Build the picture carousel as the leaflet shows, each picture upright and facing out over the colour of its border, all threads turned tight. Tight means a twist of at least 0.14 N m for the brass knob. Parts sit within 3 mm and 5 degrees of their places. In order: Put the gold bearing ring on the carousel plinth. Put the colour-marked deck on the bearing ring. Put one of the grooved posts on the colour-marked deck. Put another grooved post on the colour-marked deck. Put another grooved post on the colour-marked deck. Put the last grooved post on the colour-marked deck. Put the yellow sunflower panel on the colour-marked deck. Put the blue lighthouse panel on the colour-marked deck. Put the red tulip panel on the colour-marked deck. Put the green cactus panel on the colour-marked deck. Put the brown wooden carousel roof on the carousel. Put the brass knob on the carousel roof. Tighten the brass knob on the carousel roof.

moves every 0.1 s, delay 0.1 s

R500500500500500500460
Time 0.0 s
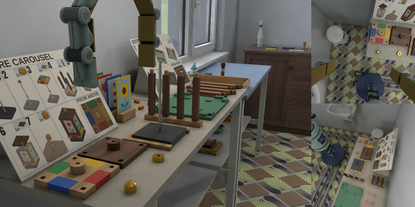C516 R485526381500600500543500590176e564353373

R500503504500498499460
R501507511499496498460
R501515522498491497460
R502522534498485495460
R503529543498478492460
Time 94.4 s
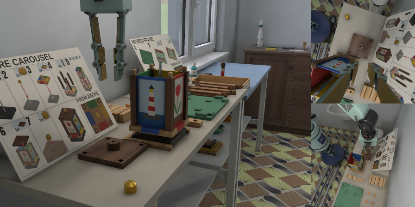C516 R467544475501600501403501524034e542381428

R506553468499496502500
R509550472500497502500
R509543478500498501500
R507535485
R504525492499499501500
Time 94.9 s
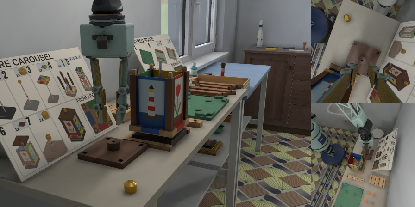C516 R470570460500600501402500519034e532390426

R502517497
R500508499
hold
hold
hold
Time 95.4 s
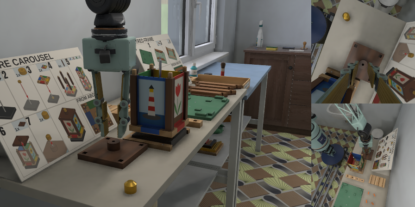C516 R471577459500600500402500518034e528394427

R500500500500500500524
hold
hold
hold
hold
hold
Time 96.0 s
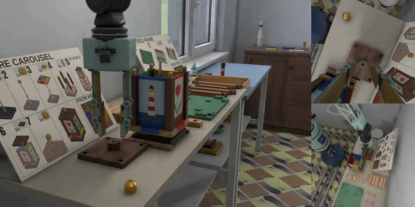C516 R471576459500600500402500518050e528394427

R500501500
R500505500
R500510500
R500516500
R500519500
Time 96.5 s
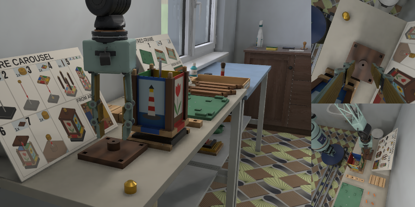C516 R471579459500600500402500518058e527395428

R500516500
R500511500
R500505500
hold
hold
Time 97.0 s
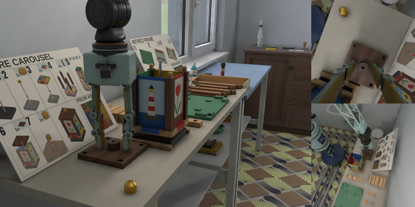C516 R471586459500600500402500518058e524400429

R500500500500500500465
R500500500
hold
hold
hold
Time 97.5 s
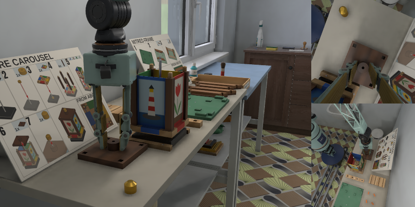C516 R471586459500600500402500518035e524400429

hold
hold
R500494500
R500486500
R500471500
R501457500
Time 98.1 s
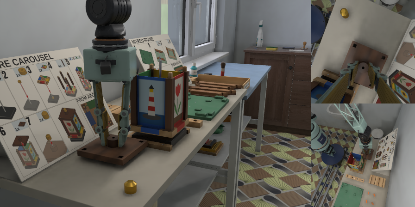C516 R471582459500600500402500518035e525398429

R502447500
R503442500
R504441499
R506440499
R510440501
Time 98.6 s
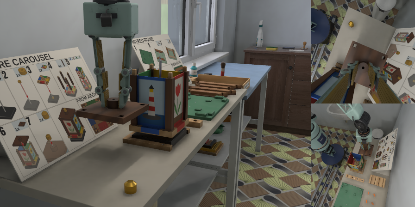C516 R472553459499600501402499518035e539381421

R515442503
R521446510
R527452518
R531460529
R533468537
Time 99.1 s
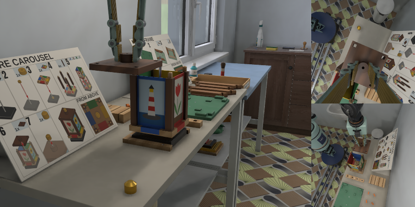C516 R483524464499600500402499518035e559364415

R533476542
R533482543
R529489538
R525496531
R517505521
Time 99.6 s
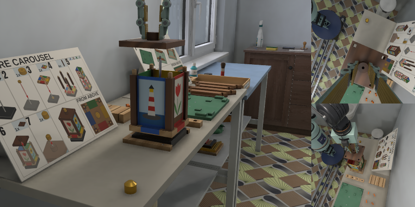C516 R499514485499600499402499518035e572360422

R510513513
R504516506
R502513502
R500507500
hold
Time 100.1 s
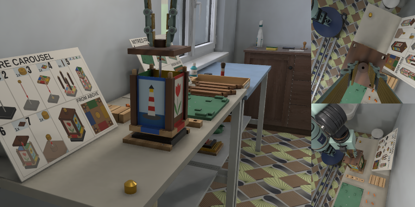C516 R503519489500600500402500518035e572362427

hold
hold
hold
R501500499500501500500
R501501499
R500503500
